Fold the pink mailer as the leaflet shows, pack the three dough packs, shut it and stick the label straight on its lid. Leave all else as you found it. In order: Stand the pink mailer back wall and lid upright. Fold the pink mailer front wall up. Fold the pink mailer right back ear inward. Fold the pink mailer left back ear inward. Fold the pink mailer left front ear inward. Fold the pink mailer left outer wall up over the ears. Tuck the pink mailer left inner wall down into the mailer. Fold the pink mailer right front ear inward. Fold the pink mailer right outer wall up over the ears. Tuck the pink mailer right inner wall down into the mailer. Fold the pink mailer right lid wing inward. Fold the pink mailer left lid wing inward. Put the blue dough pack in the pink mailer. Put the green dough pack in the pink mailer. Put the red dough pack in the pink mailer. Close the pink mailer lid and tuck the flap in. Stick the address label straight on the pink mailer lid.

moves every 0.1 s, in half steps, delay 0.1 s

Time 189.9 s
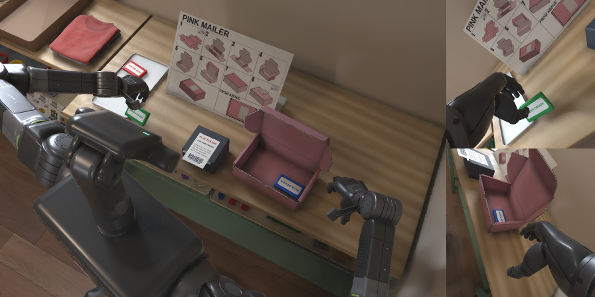C558 R583762368500600500480500598083t515498624i521595625m504596625r488597622l472597606e569729272 L432771464489599509440500420030t515476624i521430625m504430625r488432621l473431609e356687413

L589476442498520500500i500497500m500497500
L479504512500496500500
Lr500499500
hold
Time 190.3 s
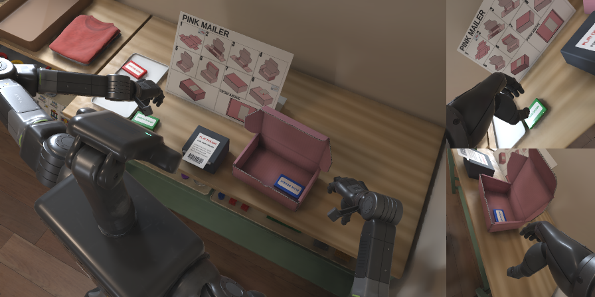C558 R583762368500600500480500598083t515498624i521595625m504596625r488597622l472597606e569729272 L437769461488599509437500422035t515478624i521428625m504428625r487427621l473425609e360691416

hold
hold
L494508502502490500500t500505500i500496500m500496500r500495500l500496500
L488518503502480500500t500511500i500490500m500490500r500490500l500490500
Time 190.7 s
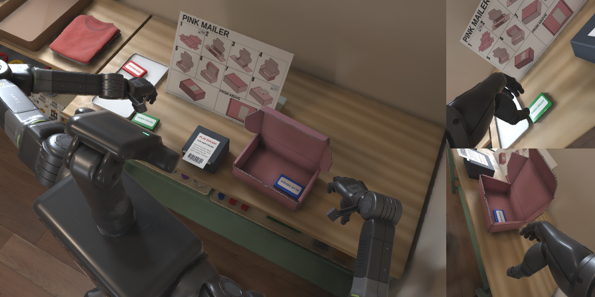C558 R583762368500600500480500598083t515498624i521595625m504596625r488597622l472597606e569729272 L436770462489599509437500422036t515478624i521427625m504427625r487427621l473425609e358689415

L486524503500476500500t500515500i500485500m500485500r500486500l500486499
L486524503500476500500t500515500i500486500m500486500r500486500l500487499
L486522503500478500500i500491500m500491500
L488518503500480500500
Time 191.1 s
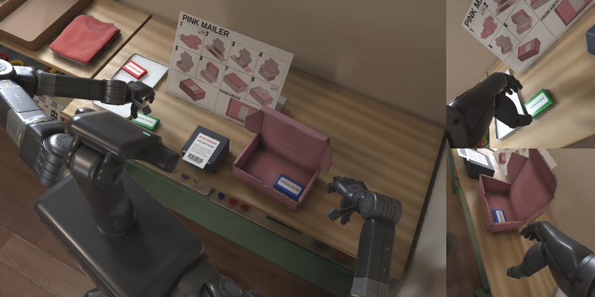C558 R583762368500600500480500598083t515498624i521595625m504596625r488597622l472597606e569729272 L433775462488599508451501413068t515495624i521411625m504411625r487411622l473409608e359691416

L494510502l500499500
hold
L500498500
hold
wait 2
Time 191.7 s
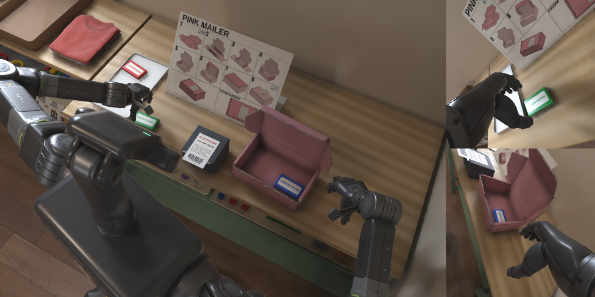C558 R583762368500600500480500598083t515498624i521595625m504596625r488597622l472597606e569729272 L432777463487599507457500410074t515498624i521409625m504409625r487409621l473407608e360692417

hold
hold
L498498498
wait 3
L502540500500498500500t500495501i500501500m500501500r500502500l500502501
L504576502t500491501i500504500m500502500
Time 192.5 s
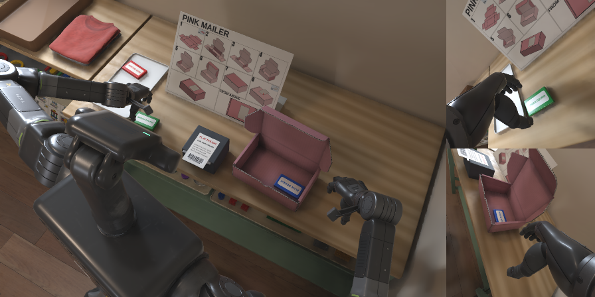C558 R583762368500600500480500598083t515498624i521595625m504596625r488597622l472597606e569729272 L431777463487599507457501410074t515498624i521409625m504409625r487409621l473407608e360692416

L504572500t500497500i500501500m500501500
L502540500t500502500i500501500m500501500
L500524498
L500520498t500502500
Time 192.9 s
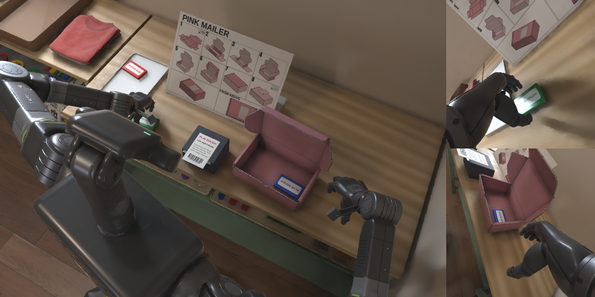C558 R583762368500600500480500598083t515498624i521595625m504596625r488597622l472597606e569729272 L432789463487599506458500409067t515493624i521411625m504410625r487410621l473409609e364698419

L500514500
hold
hold
hold
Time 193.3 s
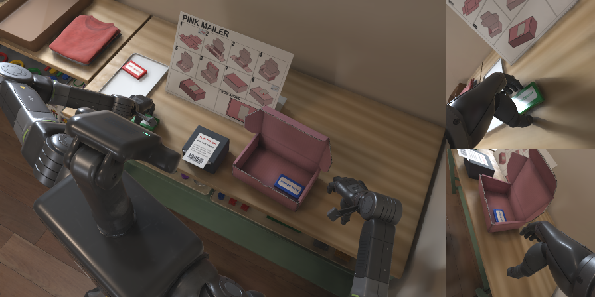C558 R583762368500600500480500598083t515498624i521595625m504596625r488597622l472597606e569729272 L432792463487599507458501409069t515495625i521412625m504411625r487410621l473409609e365699420

Lt500495500i500506500m500506500r500506500l500505501
Lt500490500i500511500m500511500r500511500l500511501
Lt500489500i500512500m500512500r500512500l500511500
Lt500489500i500512500m500511500r500511500l500510499
Lt500491500i500505500m500505500r500505500l500503500
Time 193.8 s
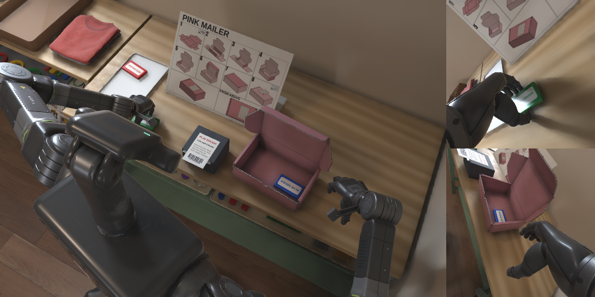C558 R583762368500600500480500598083t515498624i521595625m504596625r488597622l472597606e569729272 L432792463488599507458501409052t515487625i521419625m504421625r487420621l473420610e365699420

Lt500501500i500501500m500501500r500504500l500503500
Lt501488498i500506499m500503499r500501500
Lt502474495i500513498m500507498r500503499
Lt503463490i500518496m501510497r501504499
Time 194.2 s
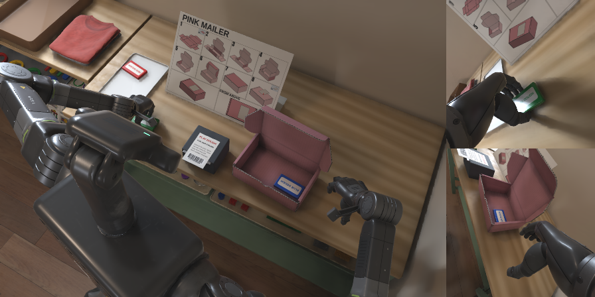C558 R583762368500600500480500598083t515498624i521595625m504596625r488597622l472597606e569729272 L432792463488599507458501409048t515486625i521423625m504423626r487425622l473425609e365699420

L500492498t502466490i500518496m501511497
L500480498t502464489i500522495m501514496l500503500
L504452498
L511418491t501465490
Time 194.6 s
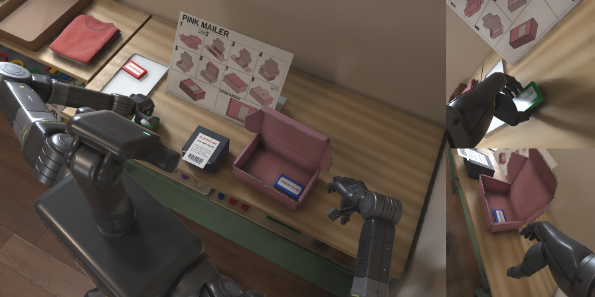C558 R583762368500600500480500598083t515498624i521595625m504596625r488597622l472597606e569729272 L432790463487599506458500409046t516483624i522423625m504423626r488427621l473427609e365698420

L534406478500508500500t501467491i499520496
L561422462500524500500t501470492i499519496m500513497
L582442452500534502500t501472493i499517497m500512497r500502500
L590448449500538500500t501474494i499516497r500501500
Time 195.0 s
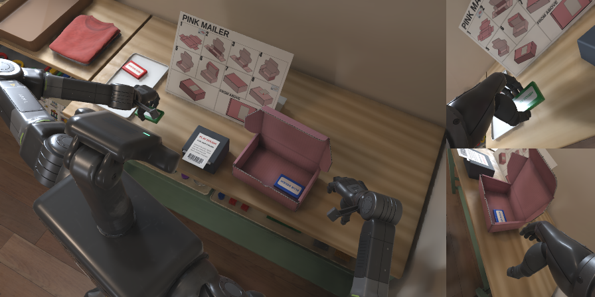C558 R583762367500600500480500598083t515498624i521595625m504596625r488597622l472597606e569729272 L441774458488599508449501414046t516484624i522423625m504423626r488427621l473428609e362694418

L590450449500540500500t500475494m500511497
L588450448500540500500t500476495i499515497e536512525
L591464443498534500500t500477495e548518532
L591482439500522500500t501475494e565530537
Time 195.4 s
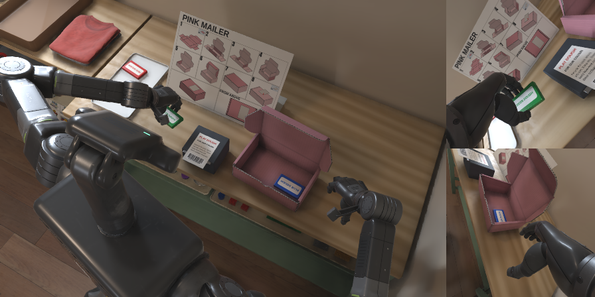C558 R583762368500600500480500598083t515498624i521595625m504596625r488597622l472597606e569729272 L459764448490599511428500431046t515484624i521423625m504423626r488427621l473428609e368697422

L591500433500514500500t501473494i499516497e581542538
L591504433500512500500t501471493i499517497m500512497e586542536
L591504433498512498500t502469492i500518496r500502500
L591502433500512498500m500513496
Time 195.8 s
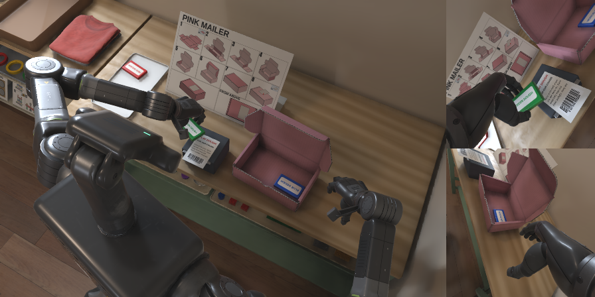C558 R583762368500600500480500598083t515498624i521595625m504596625r488597622l472597606e569729272 L478764435491599512420500440046t515484624i521423625m504423626r488427621l473428609e383704430

L587504432500512500500
L589504430500514500500
L570502445500510500500
L536498471t501470493i499517497m501512497
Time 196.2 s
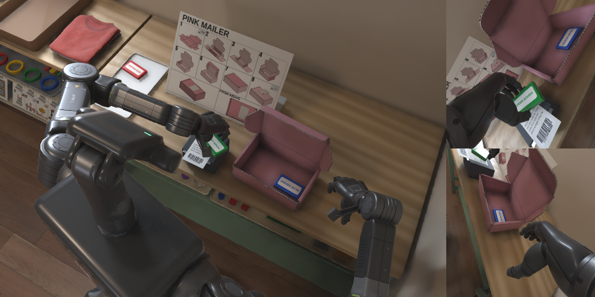C558 R583762368500600500480500598083t515498624i521595625m504596625r488597622l472597606e569729272 L497765421492599512415500447046t515484624i521423625m504423626r488427621l473428609e404713434

hold
hold
Lt501472493
hold
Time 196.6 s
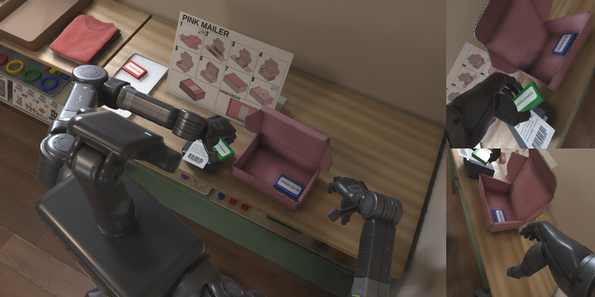C558 R583762368500600500480500598083t515498624i521595625m504596625r488597622l472597606e569729272 L499765419493599512415500448046t515484624i521423625m504423626r488427621l473428609e410715434

hold
L498500500
Lt501473494i500516497m500511497r500501500
hold
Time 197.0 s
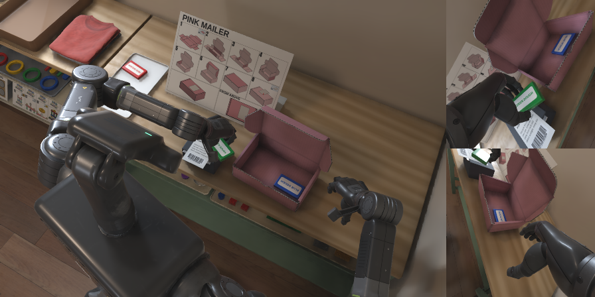C558 R583762368500600500480500598083t515498624i521595625m504596625r488597622l472597606e569729272 L499765419493599512415500448046t515484624i521423625m504423626r488427621l473428609e409715434

hold
L533502484500486500500e554510498
L568508469500472500500e607526490
L591510457500466500500e634536476
L591510459500464500500e631536464
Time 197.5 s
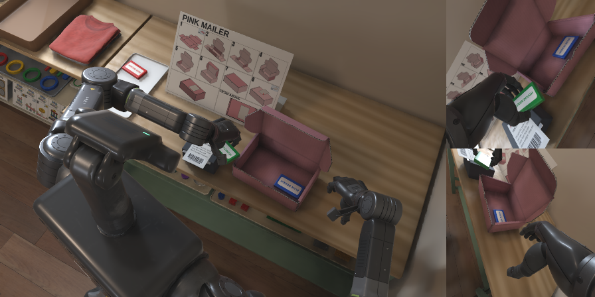C558 R583762368500600500480500598083t515498624i521595625m504596625r488597622l472597606e569729272 L505766417491599511420500440046t515484624i521423625m504423626r488427621l473428609e419717433

L587508458502464500500e624528455
L585512464502466498500e616522448
L577522488500478498500
L565536515
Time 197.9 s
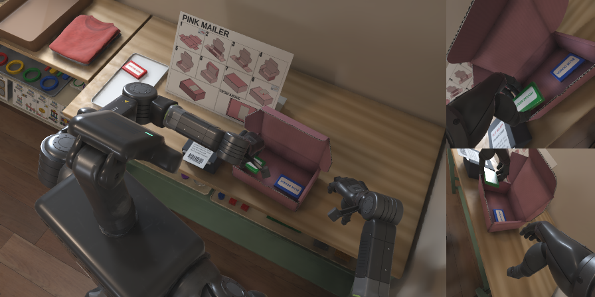C558 R583762368500600500480500598083t515498624i521595625m504596625r488597622l472597606e569729272 L524769409489599509438500422046t515484624i521423625m504423626r488427621l473428609e445724425

L544550523
L523560518
L509568511
L507564509
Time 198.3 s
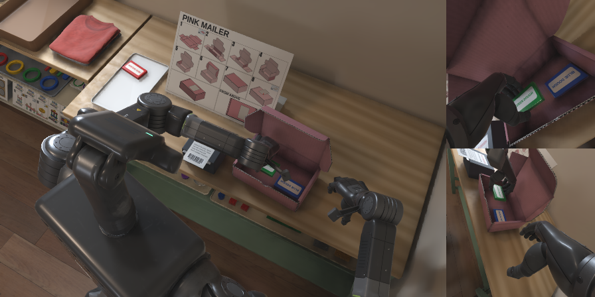C558 R583762368500600500480500598083t515498624i521595625m504596625r488597622l472597606e569729272 L535779412488599508441499419046t515484624i521423625m504423626r488427621l473428609e452727419

L504552506e503516488
L500538504e503508492
L498518500
hold
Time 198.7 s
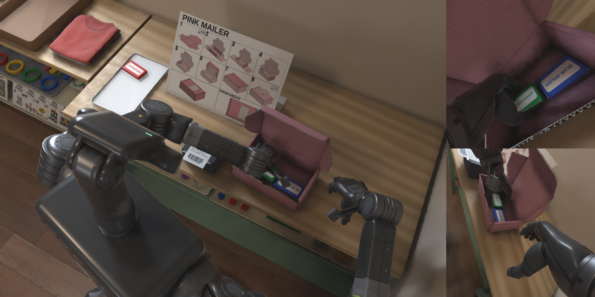C558 R583762367500600500480500598083t515498624i521595625m504596625r488597622l472597606e569729272 L536791413488599508440500420046t515484624i521423625m504423626r488427621l473428609e453731417

L496502500500500500500
hold
Lt501480496i499512498m500509497r500500501
L496500500t500493499i500504499m500503499r500500501
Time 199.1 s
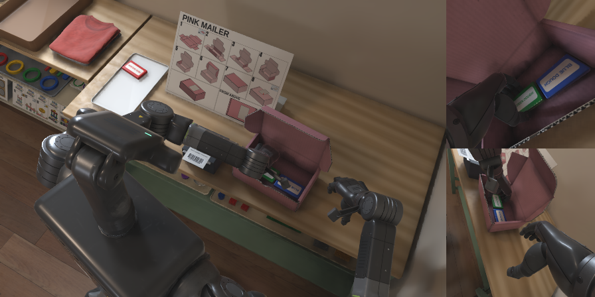C558 R583762367500600500480500598083t515498624i521595625m504596625r488597622l472597606e569729272 L536791413488599509440501420046t515485624i521423625m504423626r488427621l473428609e453731416

L496498500t500501500i500499500m500499500r500499500l500499500
L496486500t500501500m500498500r500498500l500498500
L496472500t500501500i500498500m500498500r500497500l500497500
L492450495t500502500i500498500m500498500r500497500l500497500
L489436491t500505500i500494500m500495500r500492500l500493500
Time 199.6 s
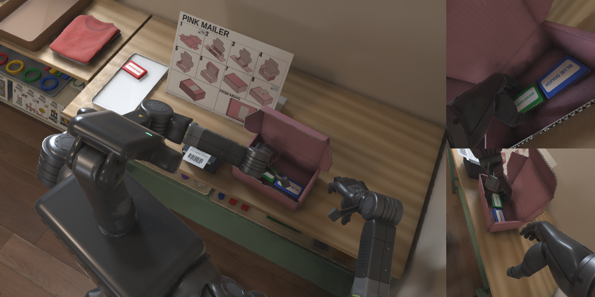C558 R583762368500600500480500598083t515498624i521595625m504596625r488597622l472597606e569729272 L536789413488599509440500420051t515487624i521421625m504421626r488426621l473426609e453730417

L487428491t500504500i500496500l500490500
L483430491t500501500i500498500r500494501e499474520
L461438481m500500499e486478523
L440452477500502500500
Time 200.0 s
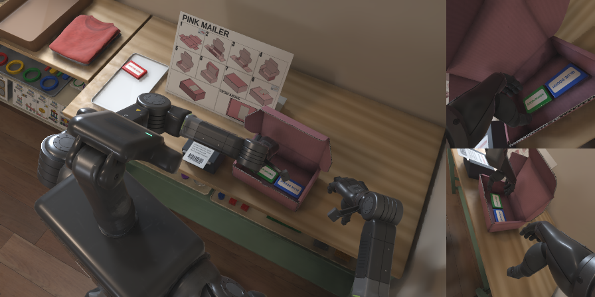C558 R583762367500600500480500598083t515498624i521595625m504596625r488597622l472597606e569729272 L534775411489599509440500420059t515491624i521417625m504417626r488418621l473416609e452726420

L416466498500516500500t500499500l500499500
L402480525500532502500
L399486543500538502500
L398486547498538500500e361460542
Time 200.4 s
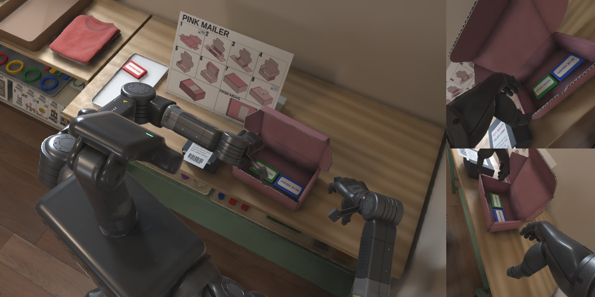C558 R583762367500600500480500598083t515498624i521595625m504596625r488597622l472597606e569729272 L519768411490599511432501427057t515490624i521417625m504417625r488417622l473415609e438723428

L400488549498534500500e357452529
L400488553500526500500e358452516
L402490557e369456502
L403492565500500500500
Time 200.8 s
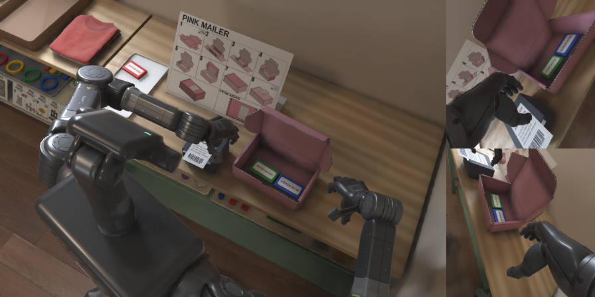C558 R583762368500600500480500598083t515498624i521595625m504596625r488597622l472597606e569729272 L498766421492599513417501445057t515489624i521417625m504417625r488417622l473414609e409714434

L405494567498494500500
L405494569500492502500
L405494567500492502500
L409494569500492500500
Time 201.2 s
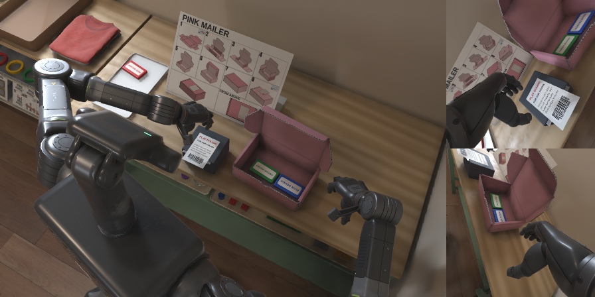C558 R583762368500600500480500598083t515498624i521595625m504596625r488597622l472597606e569729272 L479765434492599512418500443057t515489624i521417625m504417625r488417622l473414609e385706431

L412496574500490500500
L420498578500490500500
L429500587500490500500
L437502598500490500500
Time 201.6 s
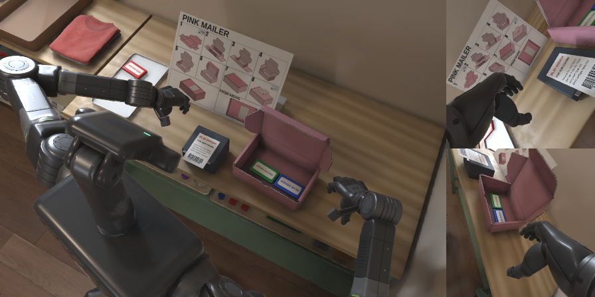C558 R583762368500600500480500598083t515498624i521595625m504596625r488597622l472597606e569729272 L461764449491599512421500438057t515489624i521417625m504417625r488417622l473414609e369697423

L440504600500492500500
L442504600500492500500
L443504598500490500500
L440502600502490500500
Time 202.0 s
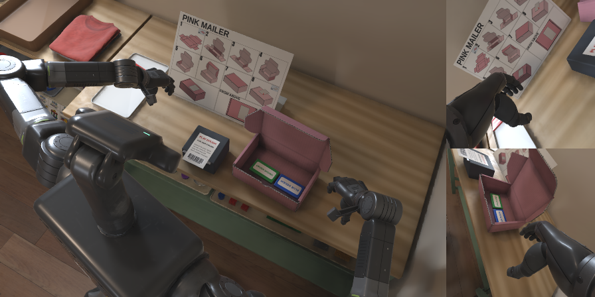C558 R583762368500600500480500598083t515498624i521595625m504596625r488597622l472597606e569729272 L448765469491599510425500434057t515489624i521417625m504417625r488417622l473414609e364693420

L441502598502490500500
L441502598502490500500
L443504598500490500500
L443502598502490500500e527508520
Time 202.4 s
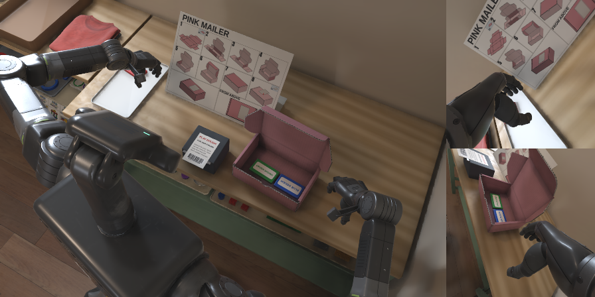C558 R583762368500600500480500598083t515498624i521595625m504596625r488597622l472597606e569729272 L435766490490599510430500428057t515489624i521417625m504417625r488417622l473414609e365694421

L443502598502490500500
L443500596502492500500
L443504594500492502500
L450502584502492502500
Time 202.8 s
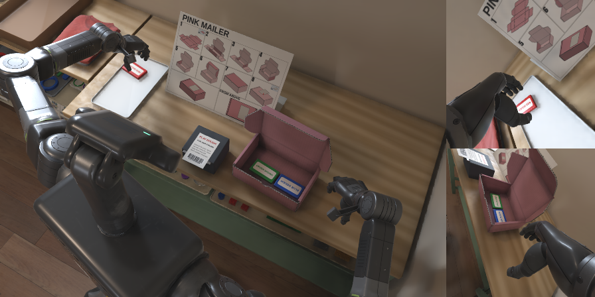C558 R583762368500600500480500598083t515498624i521595625m504596625r488597622l472597606e569729272 L423767510490599509435500424057t515489624i521417625m504417625r488417622l473414609e372697425

L468500556502494500500
L482498527
L494498506
hold
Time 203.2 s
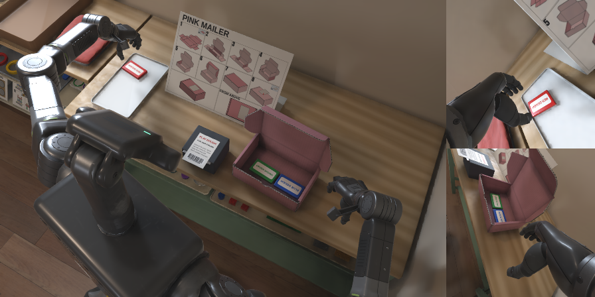C558 R583762368500600500480500598083t515498624i521595625m504596625r488597622l472597606e569729272 L416768523490599508438500421057t515489624i521417625m504417625r488417622l473414609e381701430

hold
hold
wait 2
L500494496
hold
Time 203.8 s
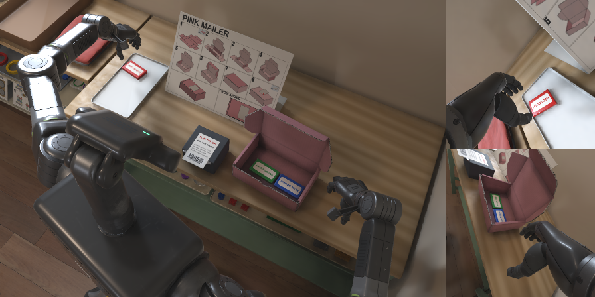C558 R583762368500600500480500598083t515498624i521595625m504596625r488597622l472597606e569729272 L415768523489599509438500421057t515489624i521417625m504417625r488417622l473414609e381701430

L502494496
hold
hold
hold
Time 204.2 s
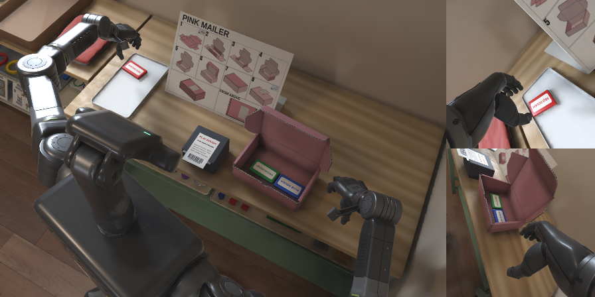C558 R583762368500600500480500598083t515498624i521595625m504596625r488597622l472597606e569729272 L416768523489599509438500421057t515489624i521417625m504417625r488417622l473414609e380701430

L500532500t500505500i500495500m500494500r500494500l500497500
L502568502t500506500i500494500
L504590502
L502584502l500498500
